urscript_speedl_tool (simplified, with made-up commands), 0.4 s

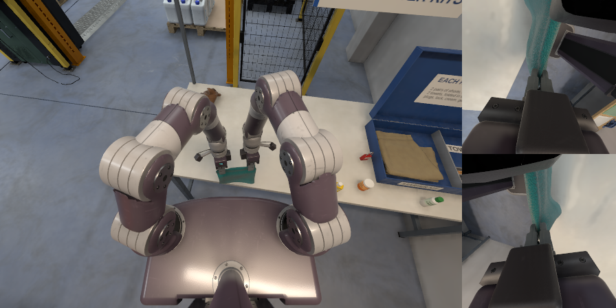R 90 786 347, 4 97 -25, -18 26 95, 8. L -42 786 329, 6 97 -24, 17 -24 -96, 9. Base. Head 0 62. Camera 1751, 0 88 47, 100 0 0

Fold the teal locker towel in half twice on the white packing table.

right: speedl(in_tool([0.031, -0.049, 0.014, 0.12, 0.08, 0.36]), a=5)
right: rq_move(240)
left: speedl(in_tool([-0.029, 0.006, 0.002, -0.12, -0.10, 0.33]), a=5)
left: rq_move(237)
set_base([0.000, 0.000, 0.000])
set_head([0.00, 0.00])
